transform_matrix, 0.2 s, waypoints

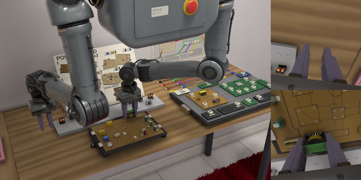R 311 -48 51, 0 0 -100, 0 100 0, 39. L 330 321 93, 0 0 -100, -1 100 0, 25. Base. Camera -787 451 840, 79 -38 -49, -45 -89 -2
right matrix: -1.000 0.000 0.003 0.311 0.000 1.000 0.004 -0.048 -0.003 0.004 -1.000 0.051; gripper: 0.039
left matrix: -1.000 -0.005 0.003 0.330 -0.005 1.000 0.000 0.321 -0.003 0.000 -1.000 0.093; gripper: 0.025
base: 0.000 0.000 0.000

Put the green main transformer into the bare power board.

right matrix: -1.000 -0.001 0.000 0.276 -0.001 1.000 0.004 -0.054 0.000 0.004 -1.000 0.055; gripper: 0.000
left matrix: -1.000 -0.005 0.004 0.330 -0.005 1.000 0.001 0.321 -0.004 0.001 -1.000 0.093
